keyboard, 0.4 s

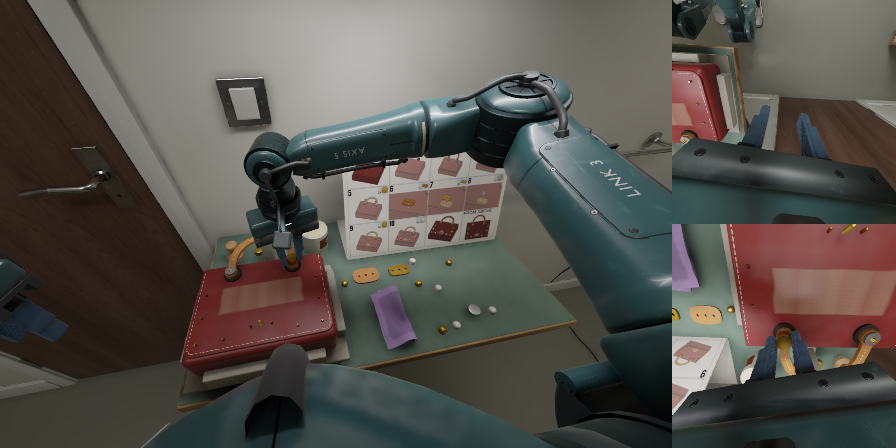R -90 367 299, 0 100 0, -90 0 -43, 21. L -393 309 129, -1 100 1, -100 -1 -2, 39. Base. Head -10 43. Camera 482, 0 68 73, 100 0 0

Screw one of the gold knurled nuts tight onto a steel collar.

R> s1 e48 x21
